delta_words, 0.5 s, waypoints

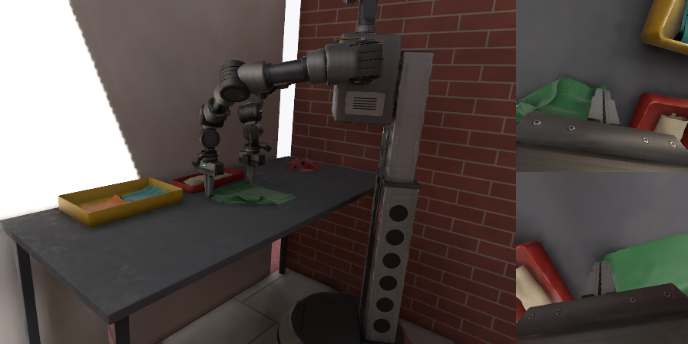R -12 420 1496, -1 100 0, 76 0 -65, 2. L -169 421 1310, 0 100 0, -77 0 63, 2. Base. Camera 448, 1 25 97, 100 -4 0

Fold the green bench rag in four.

R up 90 tipaway 0 close 2 L up 90 tipaway 0 close 2 B499500500
